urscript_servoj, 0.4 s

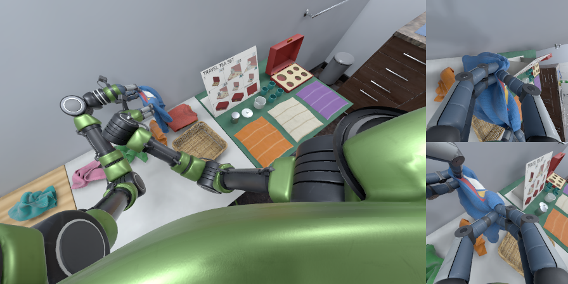R joints -54 28 100 -31 -82 129, 565 146 1092, 71 -47 -53, -38 -88 28, 0, tips 0 -6 146, 12 6 147, -12 3 147. L joints 17 23 100 83 -85 95, 679 189 1091, 58 -54 -61, -4 -77 64, 0, tips 0 7 146, 12 -5 147, -12 -5 147. Torso joints 618. Base. Camera 93 -14 1602, 42 -12 -90, -27 -96 0
servoj([-0.9397, 0.4974, 1.7415, -0.5420, -1.4363, 2.2460]) # right
rq_move(255) # right
set_thumb([0.000, -0.006, 0.146]) # right
set_index([0.012, 0.006, 0.147]) # right
set_middle([-0.012, 0.003, 0.147]) # right
servoj([0.2920, 0.4063, 1.7373, 1.4484, -1.4853, 1.6652]) # left
rq_move(255) # left
set_thumb([0.000, 0.007, 0.146]) # left
set_index([0.012, -0.005, 0.147]) # left
set_middle([-0.012, -0.005, 0.147]) # left
set_torso([0.618])
set_base([0.000, 0.000, 0.0000])

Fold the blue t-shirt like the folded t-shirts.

servoj([-0.9441, 0.5005, 1.7371, -0.5436, -1.4369, 2.2493]) # right
rq_move(254) # right
set_thumb([0.000, 0.024, 0.127]) # right
set_index([0.012, -0.017, 0.135]) # right
set_middle([-0.012, -0.020, 0.134]) # right
servoj([0.2959, 0.4049, 1.7409, 1.4504, -1.4901, 1.6673]) # left
set_thumb([0.000, -0.022, 0.127]) # left
set_index([0.012, 0.017, 0.134]) # left
set_middle([-0.012, 0.019, 0.134]) # left
set_base([0.000, 0.000, -0.0002])
